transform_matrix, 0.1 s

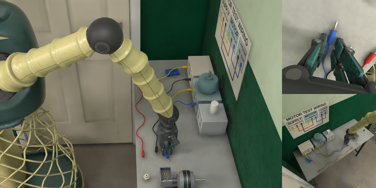R 721 -357 26, 1 0 -100, -100 -1 -1, 20. Camera 457 -1335 1323, 11 72 -69, 99 -15 0
matrix: 0.014 -1.000 0.006 0.721 -1.000 -0.014 -0.004 -0.357 0.004 -0.006 -1.000 0.026; gripper: 0.020

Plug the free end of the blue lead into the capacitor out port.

matrix: 0.015 -1.000 0.008 0.721 -1.000 -0.015 -0.004 -0.357 0.004 -0.008 -1.000 0.020
